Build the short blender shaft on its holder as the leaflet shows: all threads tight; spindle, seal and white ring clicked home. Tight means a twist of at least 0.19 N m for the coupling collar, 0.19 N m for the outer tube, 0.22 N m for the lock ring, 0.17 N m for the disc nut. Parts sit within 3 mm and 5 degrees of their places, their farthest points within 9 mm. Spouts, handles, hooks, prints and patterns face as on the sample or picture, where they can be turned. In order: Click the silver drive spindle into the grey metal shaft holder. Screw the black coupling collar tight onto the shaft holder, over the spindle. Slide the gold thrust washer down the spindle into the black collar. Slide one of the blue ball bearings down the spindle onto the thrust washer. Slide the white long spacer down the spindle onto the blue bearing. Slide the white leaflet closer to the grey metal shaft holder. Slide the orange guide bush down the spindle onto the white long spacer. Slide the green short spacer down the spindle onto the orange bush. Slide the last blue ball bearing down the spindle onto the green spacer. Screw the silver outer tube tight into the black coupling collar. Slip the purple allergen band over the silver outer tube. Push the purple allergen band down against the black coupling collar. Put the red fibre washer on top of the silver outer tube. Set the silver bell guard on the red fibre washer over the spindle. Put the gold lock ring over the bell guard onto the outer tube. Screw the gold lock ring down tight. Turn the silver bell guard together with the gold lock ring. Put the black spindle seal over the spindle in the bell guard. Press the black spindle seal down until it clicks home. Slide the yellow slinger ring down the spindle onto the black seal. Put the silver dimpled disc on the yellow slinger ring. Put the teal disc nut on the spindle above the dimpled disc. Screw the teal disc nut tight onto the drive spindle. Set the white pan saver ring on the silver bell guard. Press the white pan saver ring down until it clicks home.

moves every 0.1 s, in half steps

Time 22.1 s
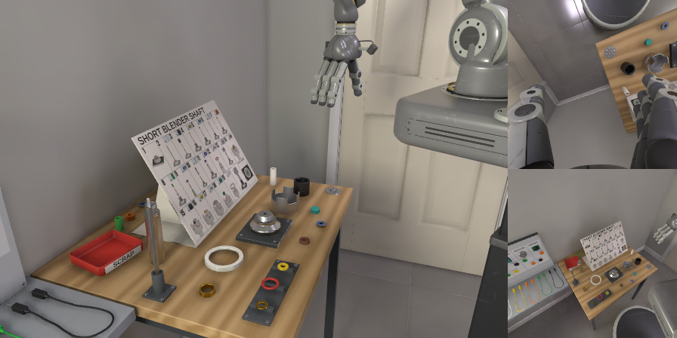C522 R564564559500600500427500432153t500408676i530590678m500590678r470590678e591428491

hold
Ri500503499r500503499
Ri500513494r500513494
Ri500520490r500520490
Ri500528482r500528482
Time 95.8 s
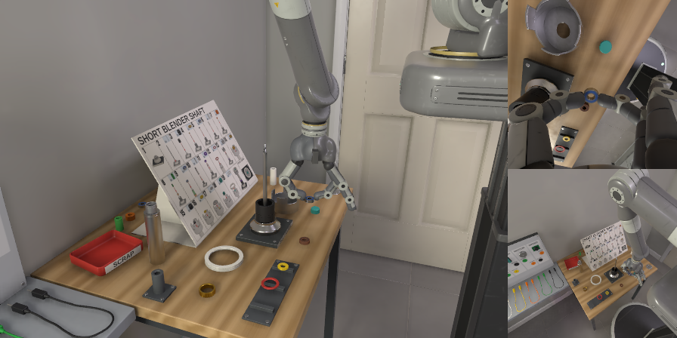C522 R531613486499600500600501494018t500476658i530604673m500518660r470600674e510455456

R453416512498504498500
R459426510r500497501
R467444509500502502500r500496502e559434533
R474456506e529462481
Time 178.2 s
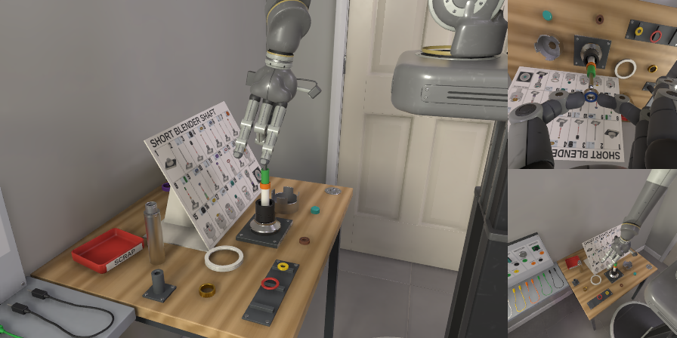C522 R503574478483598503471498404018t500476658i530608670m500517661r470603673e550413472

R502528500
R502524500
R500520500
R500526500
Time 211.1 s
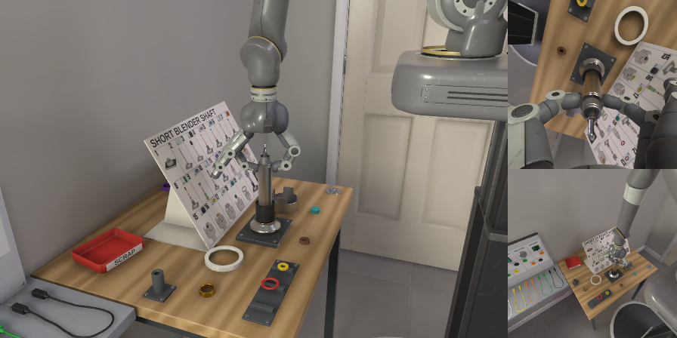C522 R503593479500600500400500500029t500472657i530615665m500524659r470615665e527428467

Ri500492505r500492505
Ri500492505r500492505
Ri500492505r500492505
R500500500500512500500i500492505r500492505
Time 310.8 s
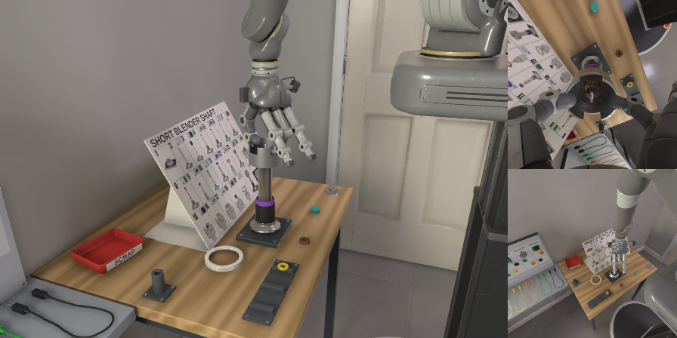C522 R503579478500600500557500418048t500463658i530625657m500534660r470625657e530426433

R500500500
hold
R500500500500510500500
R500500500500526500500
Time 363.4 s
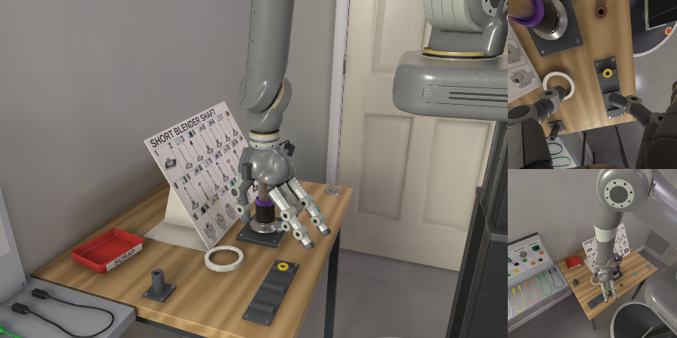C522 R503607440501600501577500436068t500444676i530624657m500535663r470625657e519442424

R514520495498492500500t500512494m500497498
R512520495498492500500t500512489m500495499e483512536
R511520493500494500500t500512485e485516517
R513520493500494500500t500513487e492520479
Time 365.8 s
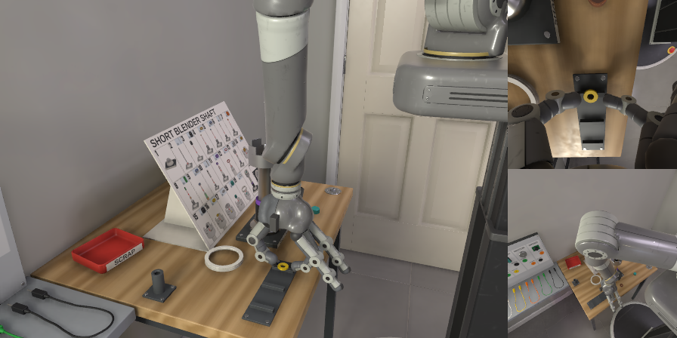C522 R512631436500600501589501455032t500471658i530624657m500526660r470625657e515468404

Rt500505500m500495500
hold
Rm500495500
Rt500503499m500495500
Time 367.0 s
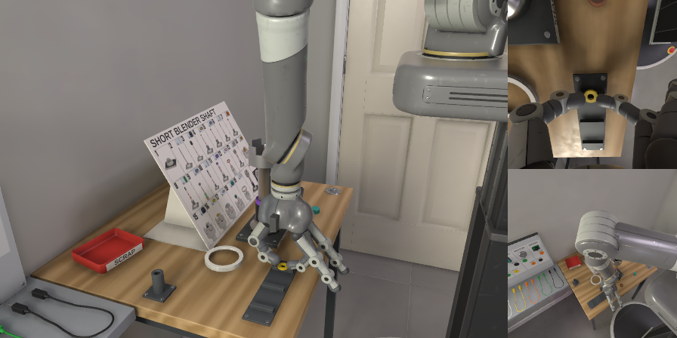C522 R512631436500600500589500455016t500477658i530619661m500516660r470619661e515468404

Ri500492506r500492506
Ri500492506r500492506
Ri500492506r500492506
R500490500i500492505r500492505
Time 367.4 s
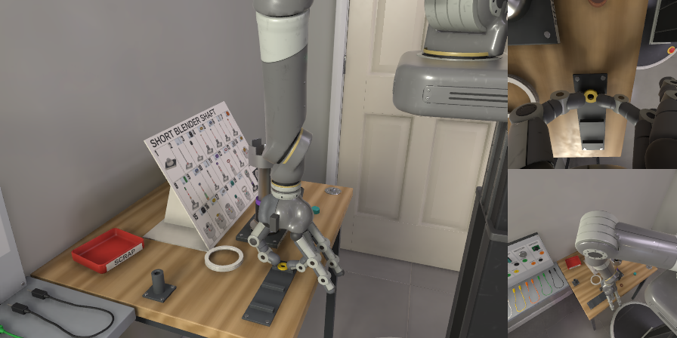C522 R512631436500600501589500455016t500477658i530611668m500516660r470611668e515468404

R500474502
R497448508
R493426517i500495503r500496502
R492412523498498500500i500495503r500495502e518404565
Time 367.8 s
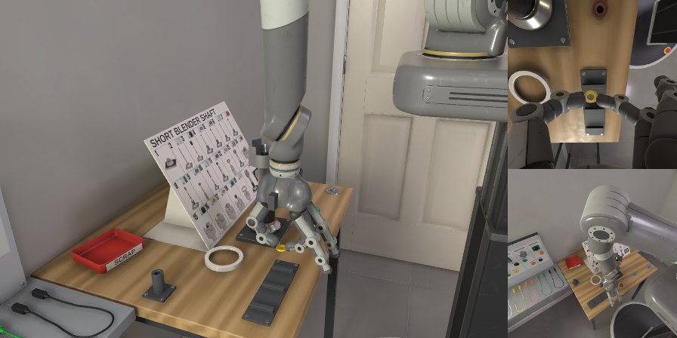C522 R511618438499600500590501456016t500477658i530605672m500516660r470604672e517457410

R490408527498494500500e526402570
R489408531500494500500e540410547
R489410535502494498500e552424518
R489410537502492498500e558432503
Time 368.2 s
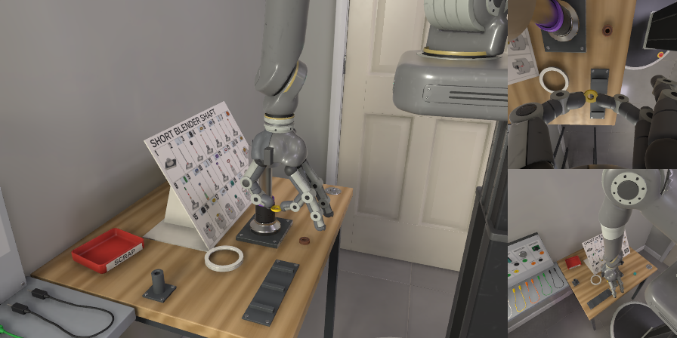C522 R509597445499600500592501460016t500477658i530602673m500516660r470601673e525436420

R490408543502492500500e562438499
R490408551500492500500e562444499
R491410557500490498500e557452505
R490418565502488498500
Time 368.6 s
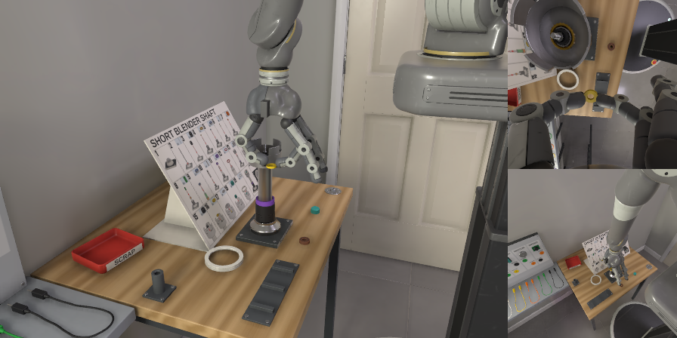C522 R507580455499600499594501466016t500477658i530602673m500516660r470601673e539423421

R488432575502486500500
R489454583502484500500
R492482587502484500500
R492504575502488500500
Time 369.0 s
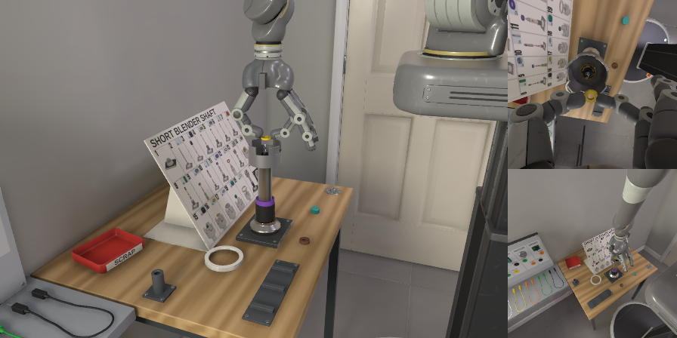C522 R504569474499600500598501478016t500477658i530602673m500516660r470601673e541419429

R496518547502494500500
R498520520
hold
hold
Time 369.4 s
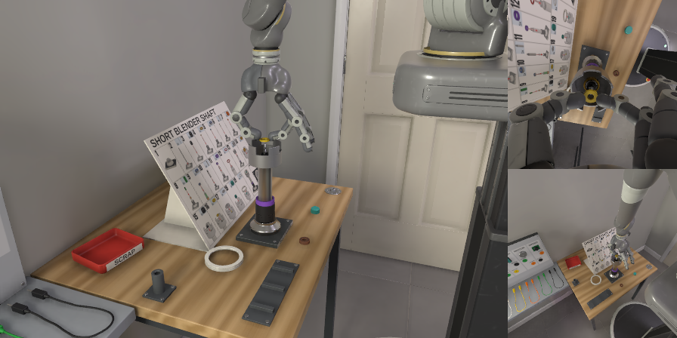C522 R504572479499600501598501480016t500477658i530602673m500516660r470601673e536422433

hold
R502508498
R502518498500498502500
R500526498
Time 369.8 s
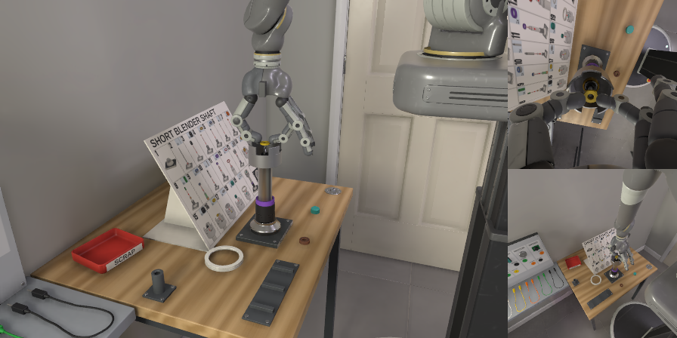C522 R504575478498600501598502481016t500477658i530602673m500516660r470601673e535422433

R500528500
R500522500
R500514500
hold
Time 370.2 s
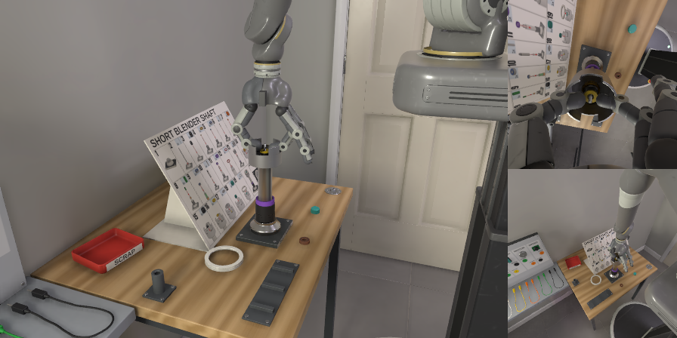C522 R504579478498600501598502481016t500477658i530602673m500516660r470601673e532425435

R500502500
hold
hold
Rt500503498i500499500m500496498r500499501
Rt500501500m500499500r500500501
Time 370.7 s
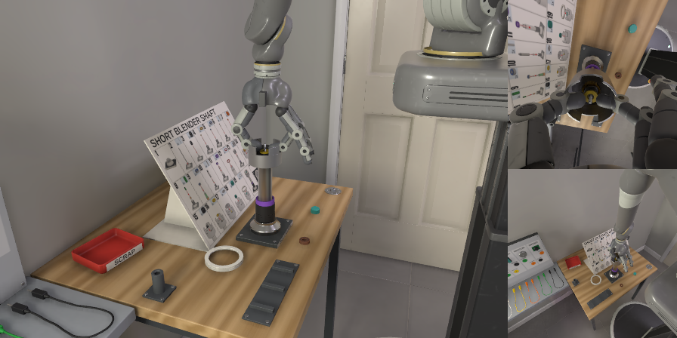C522 R504580478498600501598502481016t500477658i530601674m500516660r470601673e531425436

Rt500499500i500501500m500501500r500500499
Rt500497500i500501500m500502500r500500499
Rt500496500m500504500
Rt500495500m500505500r500501500
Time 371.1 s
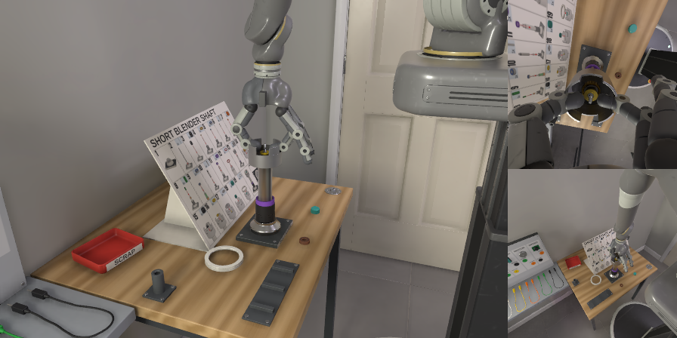C522 R504580478498600501598502481020t500475658i530602673m500518660r470600673e531425436

Rt500495500i500511493m500510500r500510495
Rt500497500i500515490m500510500r500513493
Ri500518487m500510500r500515490
Ri500513490r500513490
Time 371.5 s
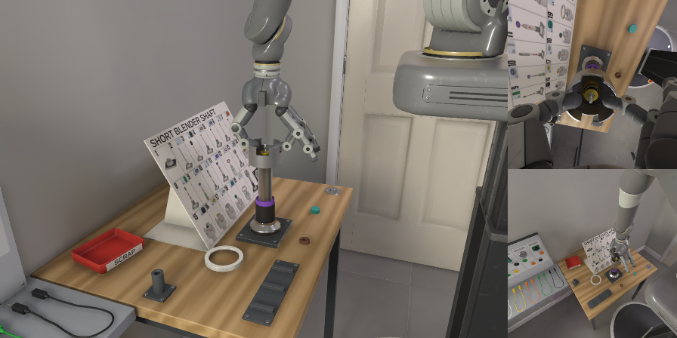C522 R504579478498600501598502481032t500471658i530617663m500527659r470614665e531425435

R502498500i500509493m500506501r500511492
R502490500i500505496
R500480500m500503502r500504497
R500470500m500498501
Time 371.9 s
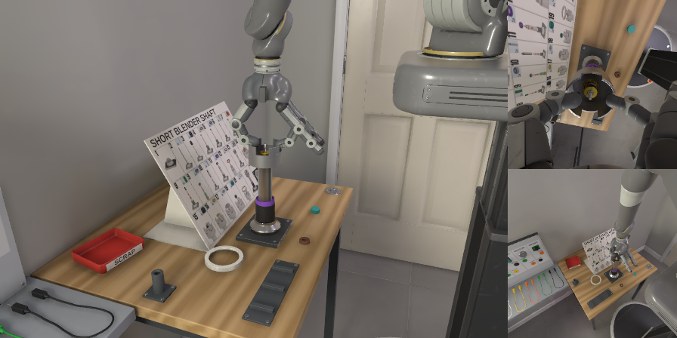C522 R504576478498600501598502481037t500471658i530623659m500531660r470623658e533424435

R502464504t500502500i500501499m500496500r500501499
R516466523m500495500
R532474545t500502499m500497498r500502498
R548494564t500507497i500499501m500488495r500499500
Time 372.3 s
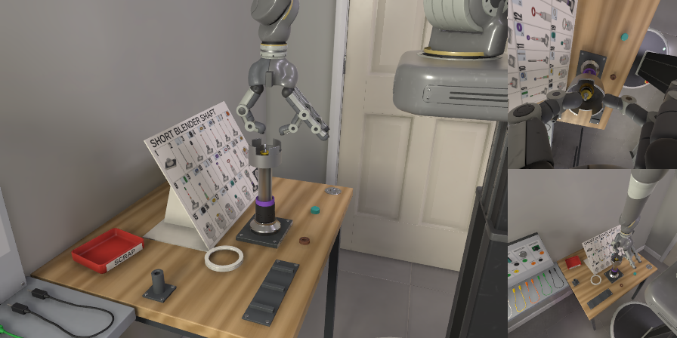C522 R509570485498600501598502481031t500473658i530623659m500526659r470622659e539419436

R559514573500500498500t500501499i500502498m500496499r500502498
R563532573t500506497i500499501m500489496r500500499
R564544571t500498502i500503497m500504503r500503497
R562554565t500498501r500503497
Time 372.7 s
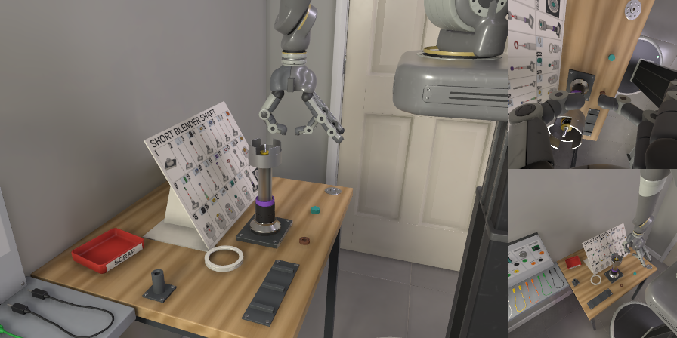C522 R522578501499600500598501481021t500476657i530622659m500520658r470618663e534421452

R559558559r500503497
R559564555i500504497r500503497
R557568555500500500500e479550604
R557572555i500502498r500505496e481558602
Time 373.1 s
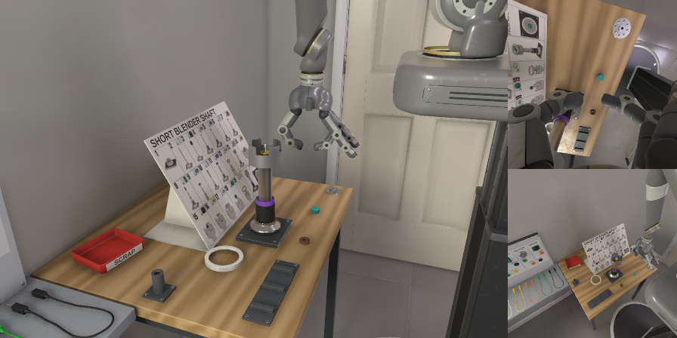C522 R535593514499600500598501481027t500474657i530624657m500524660r470615665e528430475

R555572553500500500500r500506495e487562602
R555572551e490568593
R555572553500502500500r500505496e489576583
R555574553r500505496e490582575
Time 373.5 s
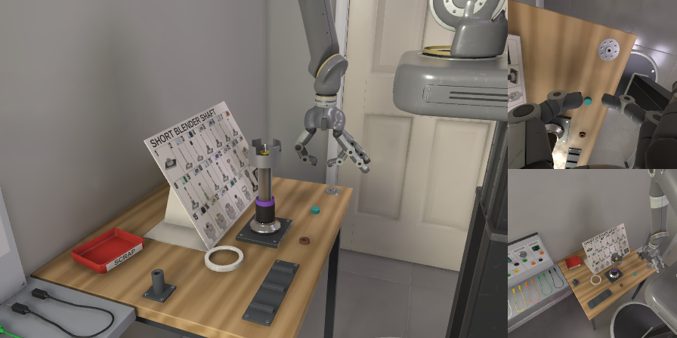C522 R547609526499600499598501479028t500473657i530625657m500524660r470620661e525446496

R553572554r500505496e494582569
R549568552r500503497
R542564547
R529550532
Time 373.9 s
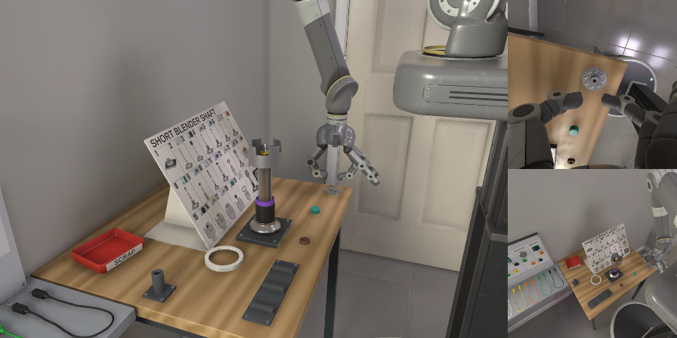C522 R557625536499600499598501480028t500473657i530625657m500524660r470624658e525464511

R516532517
R505514506
hold
hold
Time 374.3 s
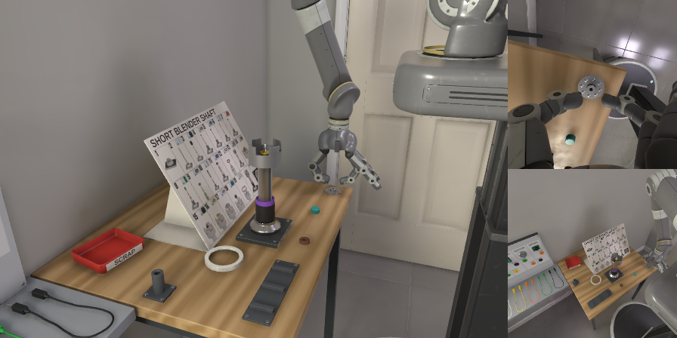C522 R558628537499600500598501480028t500473657i530625657m500524660r470624657e525469513

R500500502
hold
R500504500500504498500
R500508500500510498500
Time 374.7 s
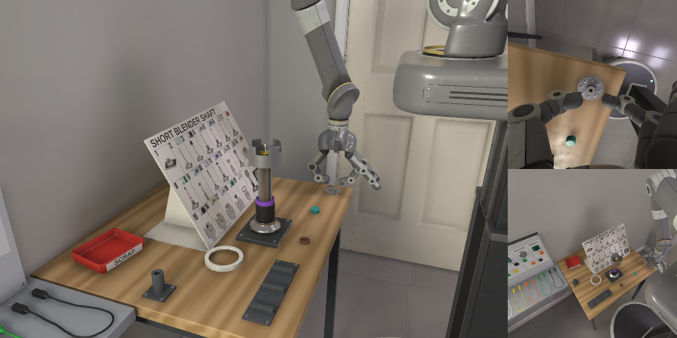C522 R558628538500600500597500477028t500473657i530625657m500524660r470624657e525469513

R500516502500512498500
R500524502500512498500
R500522500502508500500
R500516500
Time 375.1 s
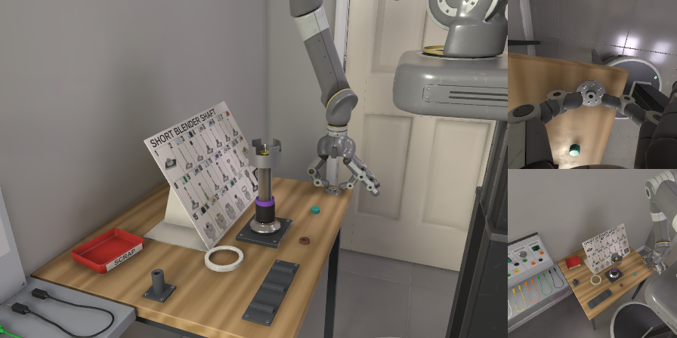C522 R558633538501600500595500470028t500473657i530625657m500524660r470624657e525473515

R500508500500500500500
hold
hold
Rt500503501m500496500
Rt500505501m500495500
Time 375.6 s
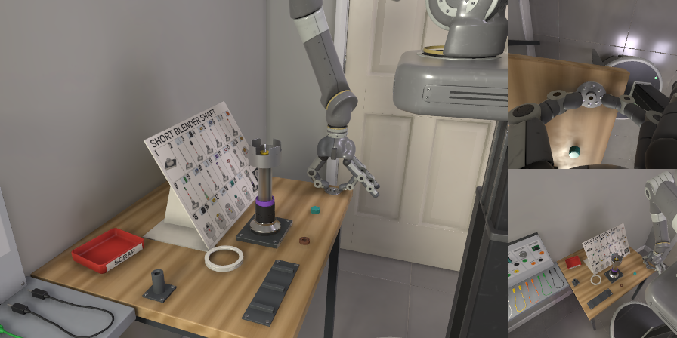C522 R558633538501600500596499470027t500474658i530625657m500524660r470624657e525474515

Rt500505500m500495500
Rt500504500m500495500
Rt500503500m500495500
Rt500503500m500495500
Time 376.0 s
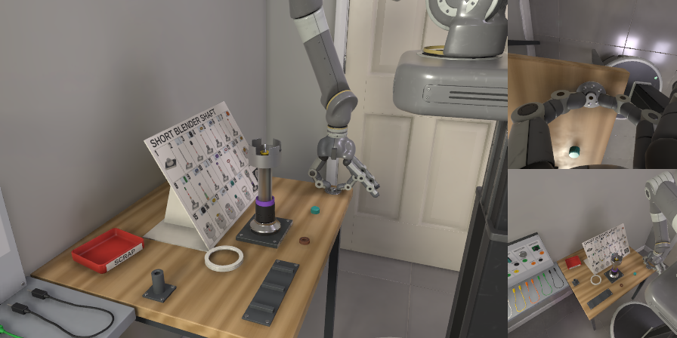C522 R558633538501600500596499470016t500479658i530625657m500518660r470624657e525474515

Rt500503500m500495500
Rt500504500m500495500
Rt500500499m500498500
Rt500501498i500499501m500497498r500499501
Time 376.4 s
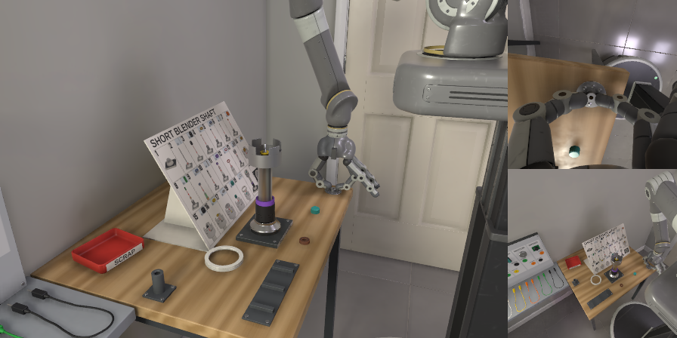C522 R559633538501600500596499470011t500480658i530625657m500514661r470624657e525474515

Rt500502498i500493505m500495497r500493506
Ri500493506
Rt500504498i500492506m500494497r500492506
Ri500492506r500492506
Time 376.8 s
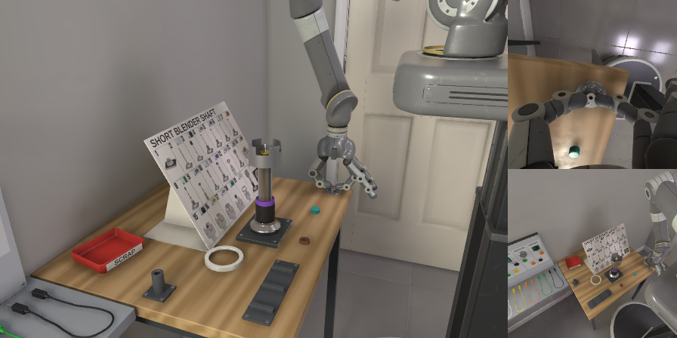C522 R558633538501600500596499470011t500480658i530617663m500514660r470616664e525474515

Ri500492506r500492506
R500498500i500492505r500492505
R500490500i500492505r500492505
R500476498i500492505r500492505
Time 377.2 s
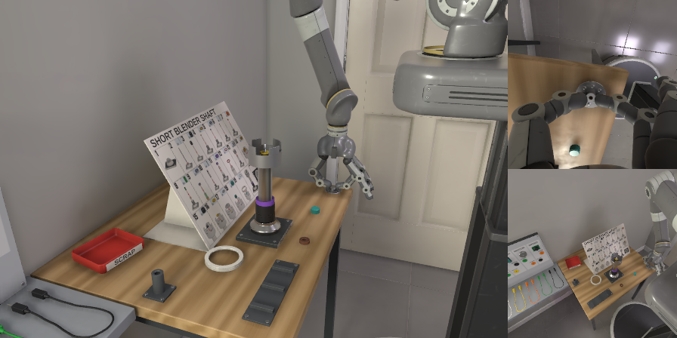C522 R559632538501600500595499470010t500480658i530607670m500514660r470607670e525473515

R489456491i500492505r500492505
R476436480i500492505r500492505
R465424469
R459420463
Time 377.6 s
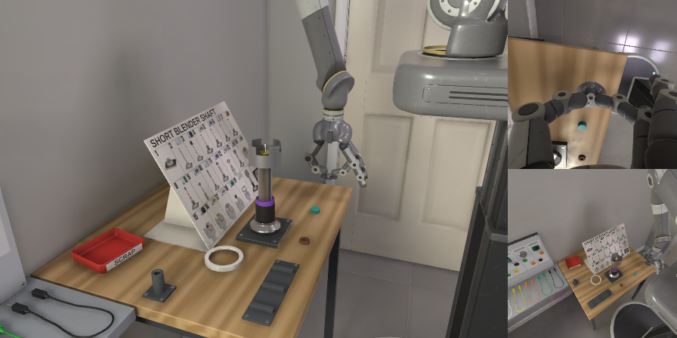C522 R553617533501600501595500470010t500480658i530599675m500514660r470599675e526459508

R456422460
R456422458
R454422458500498498500r500501499
R454424456
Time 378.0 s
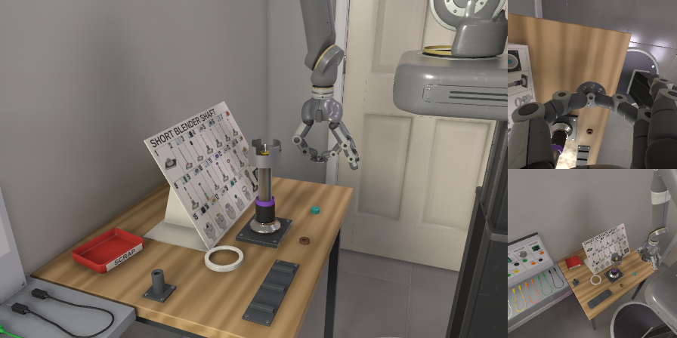C522 R544602525501600501596499471010t500480658i530598675m500514660r470598676e528440493

R454426454498496500500
R452428452498496500500r500498500
R451430450498496498500
R449432446r500497501
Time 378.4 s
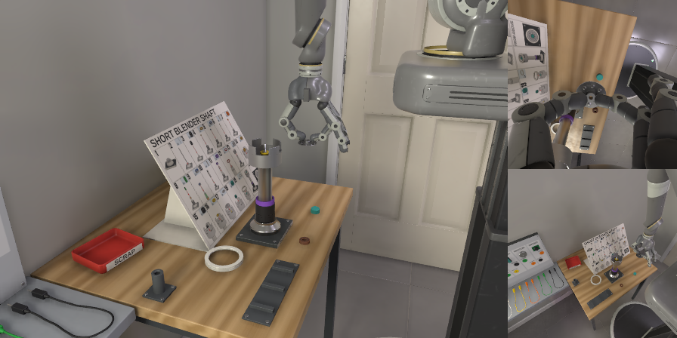C522 R532583513501600500596499474010t500480658i530598675m500514660r470596675e530427471

R447438442500496498500
R444446439
R440452435500496500500
R438460431500494500500
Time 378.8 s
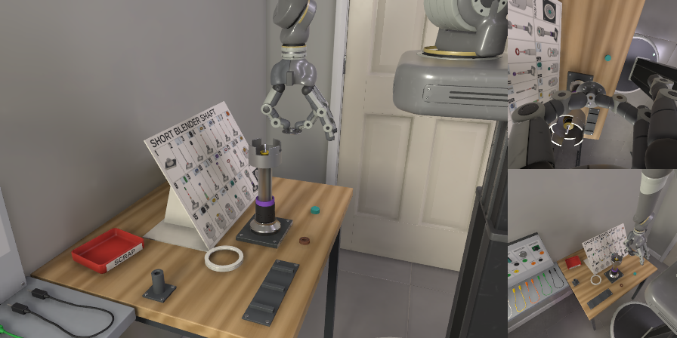C522 R522573500502600501597499476010t500480658i530598675m500514660r470595676e536420450

R438472431
R438482431498496500500
R440496435498496500500
R447506440500496500500
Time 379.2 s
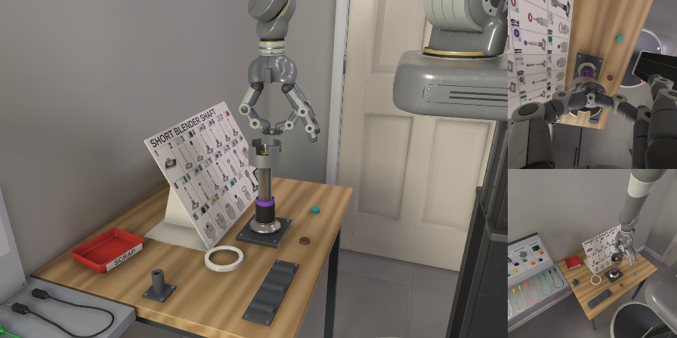C522 R507569483502600501598498479010t500480658i530598675m500514660r470595676e538419436

R464514459
R484518477498498500500
R494512495
R498504502
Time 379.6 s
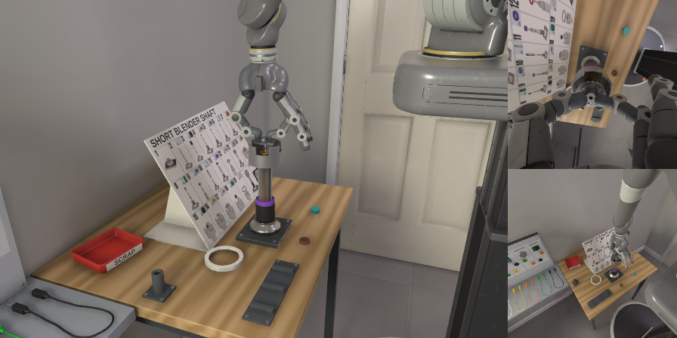C522 R503572479502600500598498480010t500480658i530598675m500514660r470595676e536422433

hold
hold
R502502498500498502500
R502506498
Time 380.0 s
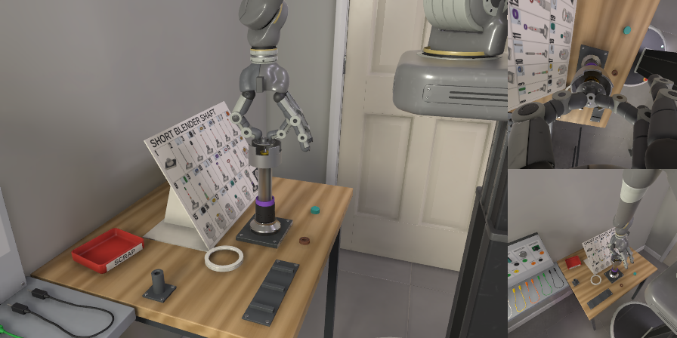C522 R504572478501600500598499481010t500480658i530598675m500514660r470595676e536422433

R502510500
R502512500
R502516500
R500520500
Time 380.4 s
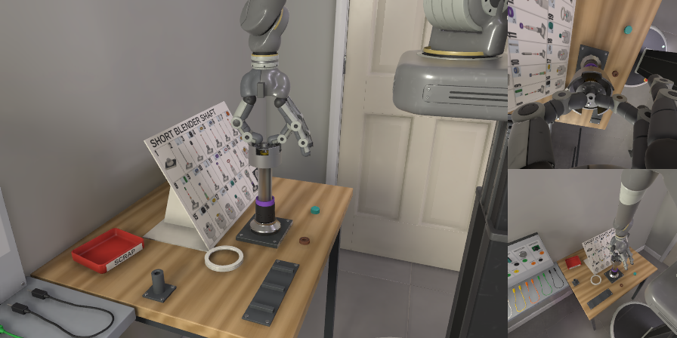C522 R504575478501600500598499481010t500480658i530598675m500514660r470595676e534423434

R500518500
R500512500
hold
hold
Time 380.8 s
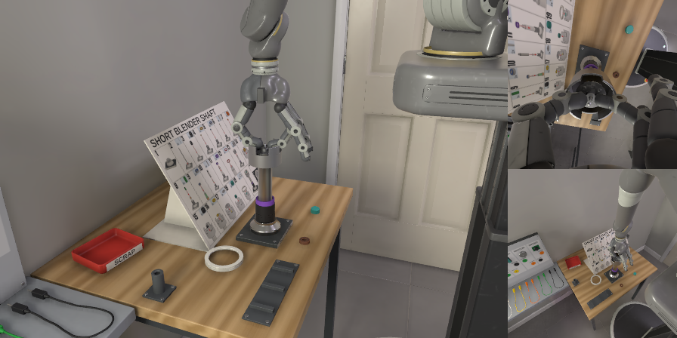C522 R504578478501600500598499481010t500480658i530598675m500514660r470595676e532425435

hold
Rt500502499m500497498
Rt500500499m500499500
Rt500498500m500502500
Rt500497500m500503500
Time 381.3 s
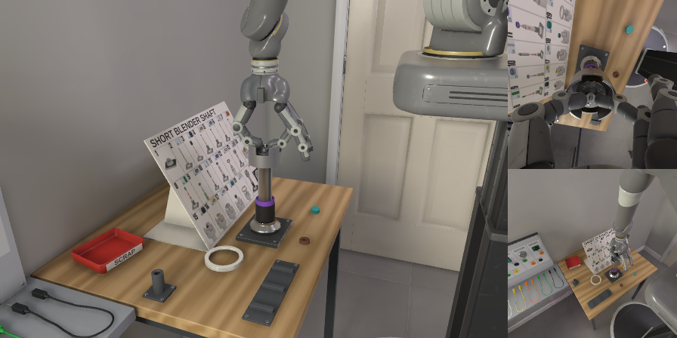C522 R504578478501600500598499481011t500480658i530598675m500514660r470595676e532425435

Rt500495500i500502499m500506500r500502499
Rt500493500i500514492m500510500r500515492
Rt500495500i500520487r500517491
Ri500519487r500516490
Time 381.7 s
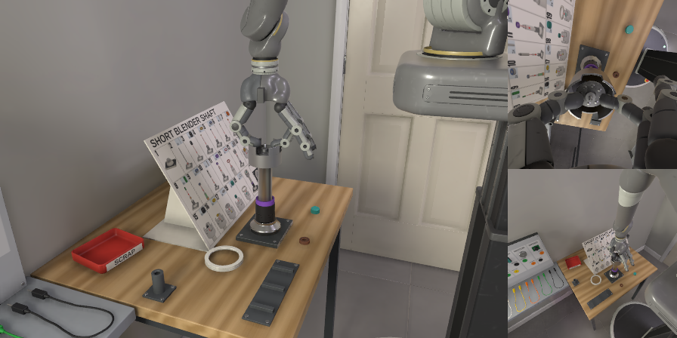C522 R504578478501600500598499481025t500474658i530609669m500522660r470607670e532424435

Rt500499500i500514489r500515489
Ri500509493r500513490
R500494500
R500484500i500503497r500505496
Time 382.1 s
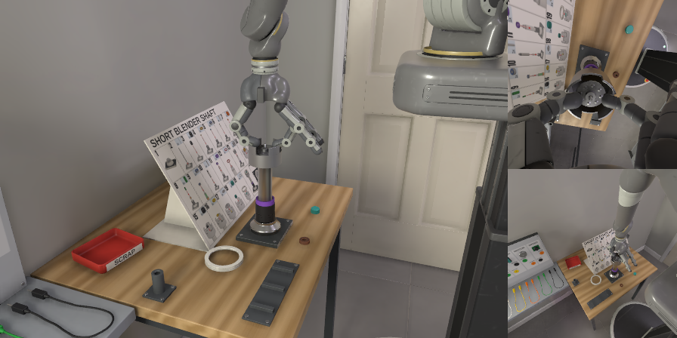C522 R504577478501600500598499481029t500473658i530623658m500525660r470622659e532424435

R500474502
R503464506
R508468525t500497500m500503500r500501499
R521486554
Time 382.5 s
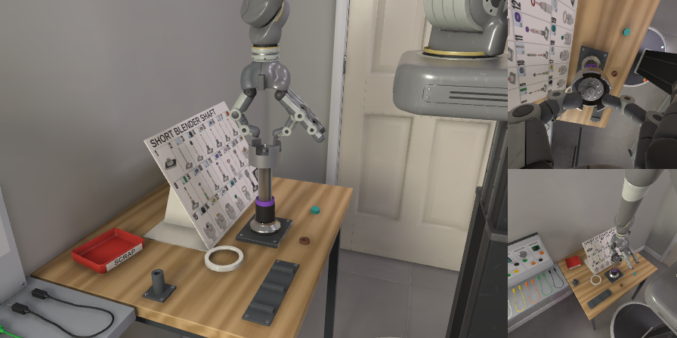C522 R505571481501600500598499481030t500472658i530624657m500525660r470624657e537421435

R533510575m500503500
R541530577
R550550562500500502500
R556570543
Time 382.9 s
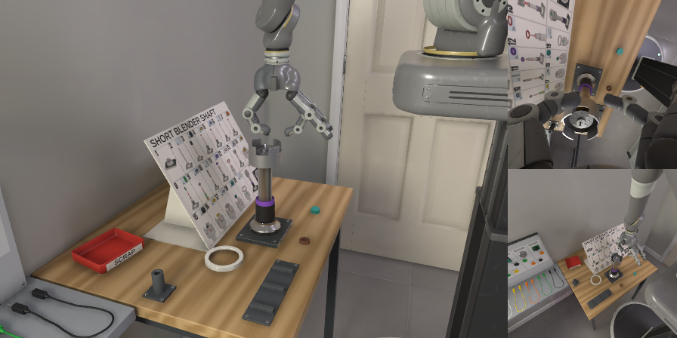C522 R513577496501600500598499481035t500470658i530625657m500528660r470625657e531423448

R557578529
R552578518502502500500e473538587
R547574510e482540590
R541566507e488538589
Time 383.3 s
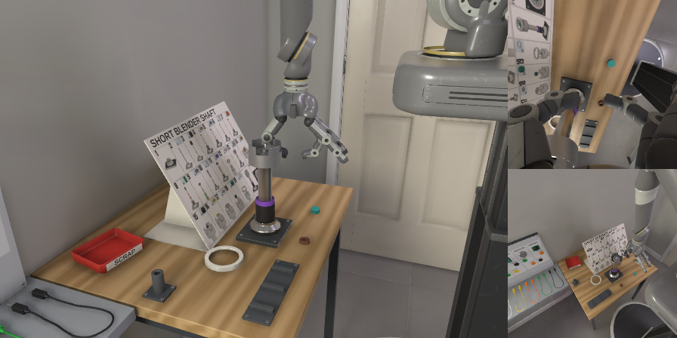C522 R524594501500600500598500480035t500470658i530625657m500528660r470625657e525432468

R535560507e486542573
R533562505498500502500e467558539
R535572505e440584505
R537580507
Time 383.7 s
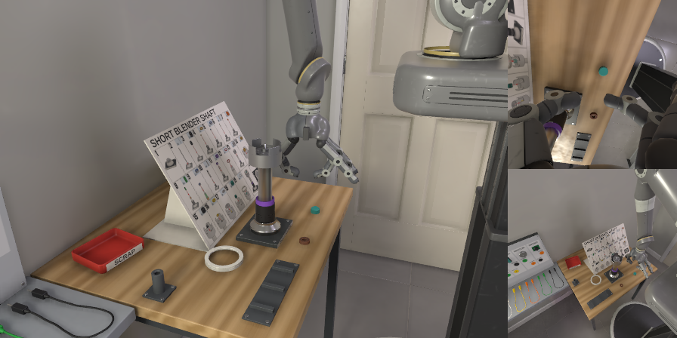C522 R532609502500600499598500480035t500470658i530625657m500528660r470625657e517446478

R535582509502500500500
R531580509
R519560506
R508538501
